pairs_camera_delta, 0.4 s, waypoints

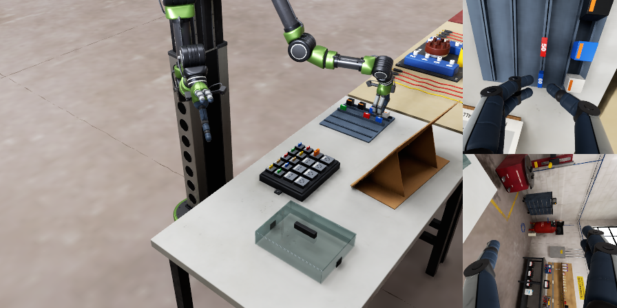R -71 -104 1361, 23 69 -69, 0 -70 -71, 126, tips 0 -75 146, 12 74 147, -12 74 147. L 658 -188 2050, -2 85 53, 66 -39 64, 20, tips 0 19 145, 12 -18 146, -12 -18 147. Base. Camera 1966, -4 -81 -58

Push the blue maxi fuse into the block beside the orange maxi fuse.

R: position x=+0 y=+0 z=+0 rotation rx=+0.1 ry=+0.0 rz=+0.0 thumb thumb_x=+0 thumb_y=+0 thumb_z=+0 index index_x=+0 index_y=+0 index_z=+0 middle middle_x=+0 middle_y=+0 middle_z=+0 | L: position x=+2 y=+24 z=+16 rotation rx=+0.1 ry=-0.4 rz=-0.2 thumb thumb_x=+0 thumb_y=+0 thumb_z=+0 index index_x=+0 index_y=+1 index_z=+0 middle middle_x=+0 middle_y=+0 middle_z=+0 | base forward=+0 left=+0 turn_left=+0.0
